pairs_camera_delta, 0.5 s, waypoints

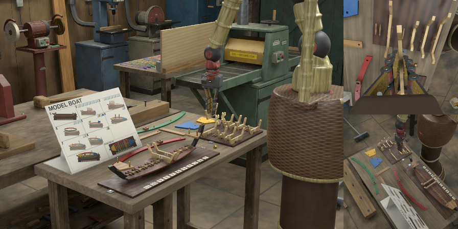R 188 -16 2392, 0 96 30, 88 14 -45, 7. Camera 828, 0 -96 -29

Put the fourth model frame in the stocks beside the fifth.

position x=-85 y=+25 z=-122 rotation rx=-0.4 ry=-34.0 rz=-10.9 grip=-7
